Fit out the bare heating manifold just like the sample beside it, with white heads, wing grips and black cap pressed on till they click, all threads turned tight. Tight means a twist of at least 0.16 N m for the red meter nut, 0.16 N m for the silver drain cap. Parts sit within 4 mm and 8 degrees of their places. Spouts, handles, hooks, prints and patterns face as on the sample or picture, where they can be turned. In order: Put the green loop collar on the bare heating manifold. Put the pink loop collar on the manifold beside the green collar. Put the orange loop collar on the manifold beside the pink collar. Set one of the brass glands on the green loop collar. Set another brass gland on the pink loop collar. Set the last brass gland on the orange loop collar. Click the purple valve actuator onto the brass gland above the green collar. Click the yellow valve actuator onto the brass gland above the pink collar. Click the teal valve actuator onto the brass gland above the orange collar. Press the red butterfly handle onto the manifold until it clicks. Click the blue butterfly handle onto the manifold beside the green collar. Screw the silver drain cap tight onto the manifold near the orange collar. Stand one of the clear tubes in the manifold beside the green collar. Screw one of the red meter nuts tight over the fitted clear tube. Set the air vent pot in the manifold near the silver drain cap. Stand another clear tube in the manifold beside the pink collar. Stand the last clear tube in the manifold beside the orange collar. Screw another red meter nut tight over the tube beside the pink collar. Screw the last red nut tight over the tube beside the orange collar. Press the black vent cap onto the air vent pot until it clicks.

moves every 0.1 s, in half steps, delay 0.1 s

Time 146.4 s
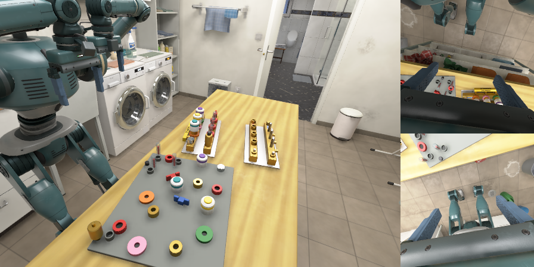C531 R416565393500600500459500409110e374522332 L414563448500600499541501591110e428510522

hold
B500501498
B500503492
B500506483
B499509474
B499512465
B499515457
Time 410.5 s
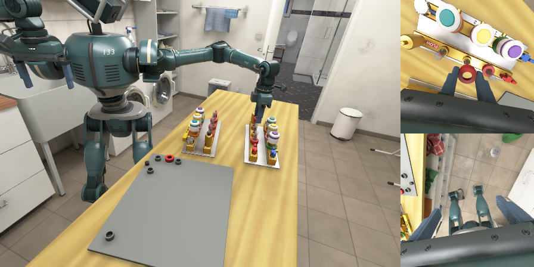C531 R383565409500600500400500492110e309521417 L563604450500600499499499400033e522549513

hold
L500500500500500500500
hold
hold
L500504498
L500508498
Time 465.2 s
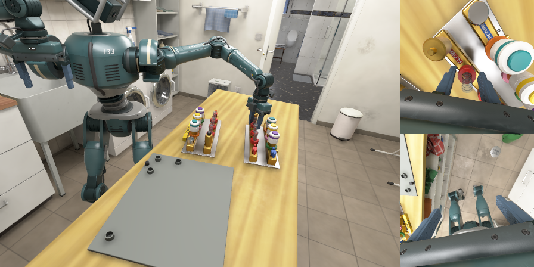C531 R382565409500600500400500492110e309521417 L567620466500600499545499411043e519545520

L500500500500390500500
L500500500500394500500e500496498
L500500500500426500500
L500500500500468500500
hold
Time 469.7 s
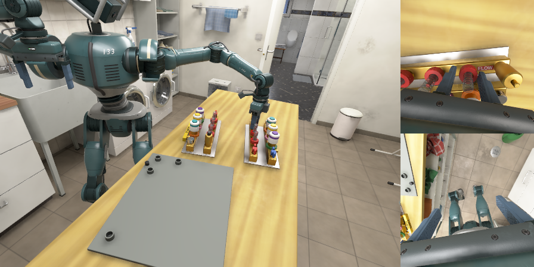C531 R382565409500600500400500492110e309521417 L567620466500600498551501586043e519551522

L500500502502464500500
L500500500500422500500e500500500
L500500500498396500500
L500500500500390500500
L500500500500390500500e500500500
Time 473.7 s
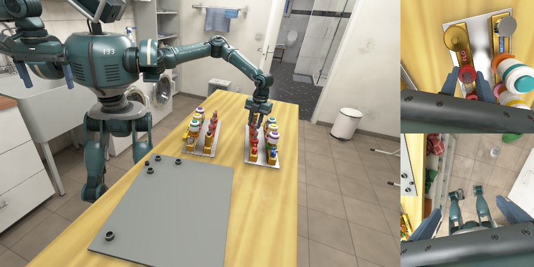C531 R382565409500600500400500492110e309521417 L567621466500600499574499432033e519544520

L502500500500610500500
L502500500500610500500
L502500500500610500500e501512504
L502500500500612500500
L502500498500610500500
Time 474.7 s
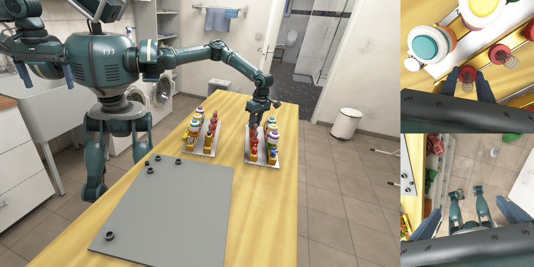C531 R382565409500600500400500492110e309521417 L567621466500600499409499460033e519548521

L502500498500610500500e500510502
L502500498500610500500
L500500498500612500500
L500500498500612498500
L500500498500610500500e500508502
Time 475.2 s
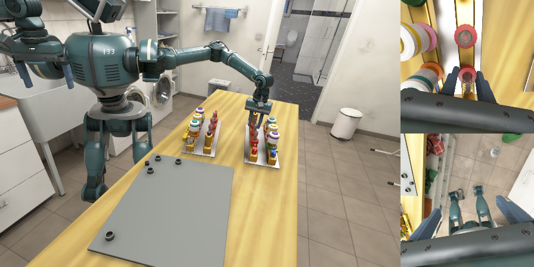C531 R383565409500600500400500492110e309521417 L567621466500600499416501555033e519549521

L500500498500610500500
L500500498500610500500
L500500498500612500500
L500498498500612500500e500510502
L500498498500606500500
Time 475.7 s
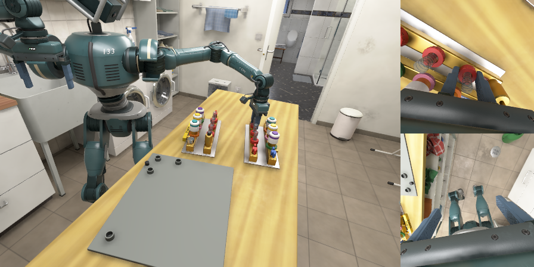C531 R383565409500600500400500492110e309521416 L567621466500600499501501600033e519550522

L500498498500574500500
L500498498500532500500
L500498498500508500500
hold
hold
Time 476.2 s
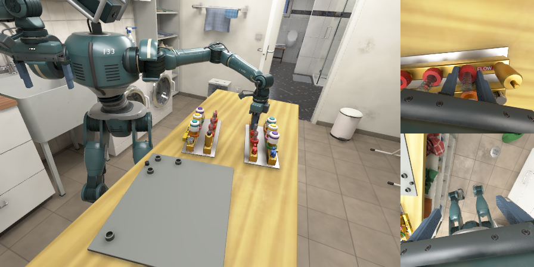C531 R383565409500600500400500492110e309521417 L567621466500600499551501586033e519551522

L500498498500498500510
hold
hold
L500500502500500500500
L500502502500498500500
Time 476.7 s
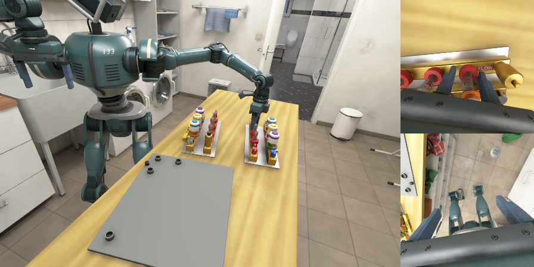C531 R382565409500600500400500492110e309521417 L567621465500600499551501586043e519551522

L500502502500464500500
L500500500500422500500
L500498500500396500500e500500500
L500500500500390500500
L500502500500390500500
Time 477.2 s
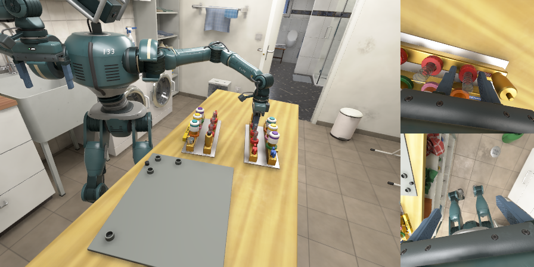C531 R382565409500600500400500492110e309521417 L567621466500600499508501600043e519551522

L500500500500390500500
L500500500500390500500e500500500
L500500500500390500500
L500500500500390500500
L500500500500390498500
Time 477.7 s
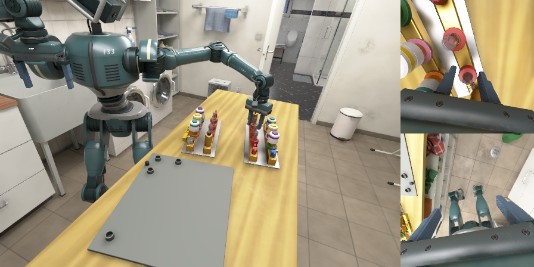C531 R383565409500600500400500492110e309521417 L567621466500600499421501561043e519550521

L500500500500390498500
L500500500500390500500e500500500
L500500500500390500500
L500500500500390500500
L498500502500390500500
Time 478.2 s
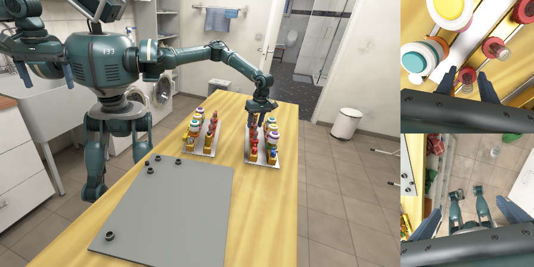C531 R383565409500600500400500492110e309521417 L567621466500600499406500467043e519548521

L500500500500388500500e498494500
L500500500500390498500
L500500500500390500500
L500500500500390500500e498494500
L500500500500390500500
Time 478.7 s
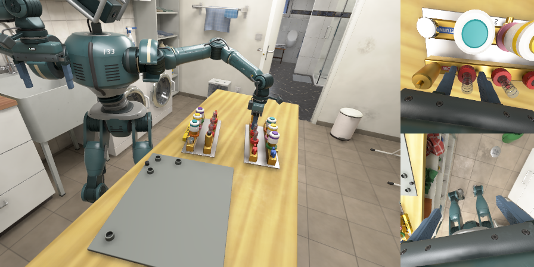C531 R383565409500600500400500492110e309521417 L567621466500600499477499403043e519546520

L500500500500390500500
L500500500500390500500e498494500
L500500500500390500500
L500500500500390500500
L500500500500390500500e500494498
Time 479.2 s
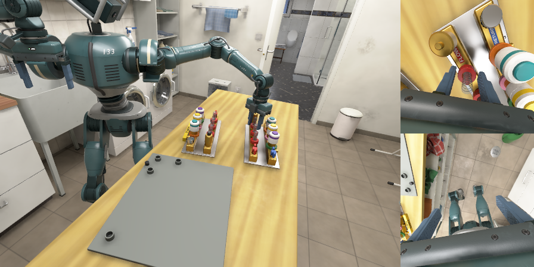C531 R382565409500600500400500492110e309521417 L567621466500600499568499427043e519545520

L500500500500392500500
L500500500500424500500
hold
L500500500500494500500
L500500500500500500460
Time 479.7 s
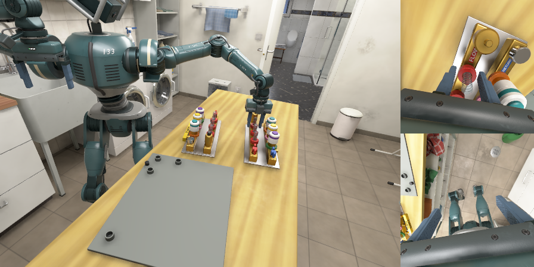C531 R383565409500600500400500492110e309521417 L567621466500600499600500492043e519543519

L500500500500500500460
L500500500500500500460
hold
L500500500500504500500
L500500500500536500500
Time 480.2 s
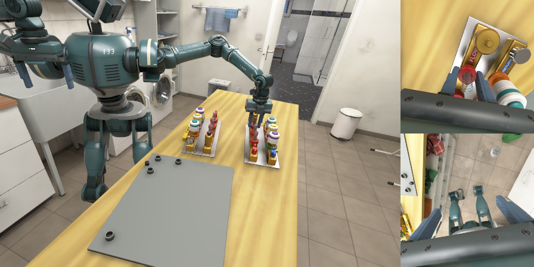C531 R382565409500600500400500492110e309521417 L567621466500600499600500492033e519543519

L500500500500578500500e501510504
L500500500500604500500
L500500500500612500500
L502500500500612500500e499506504
L502500500500610500500
